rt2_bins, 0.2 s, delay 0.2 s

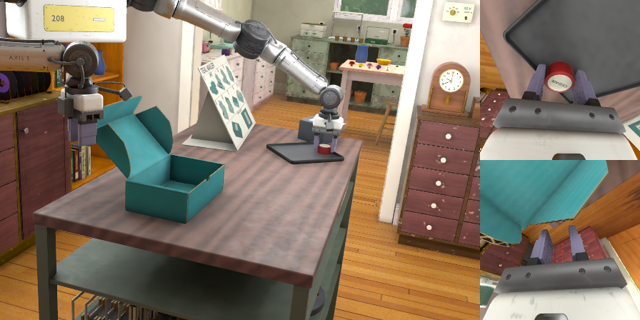R 485 -177 1032, 0 0 -100, 100 8 0, 30. L 450 712 887, 0 0 -100, -84 -54 0, 47. Base. Camera 1555 -657 1371, -71 63 -31, 64 76 8

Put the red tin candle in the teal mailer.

0 128 128 128 128 128 128 172 129 126 138 128 128 128 141 128 128 128
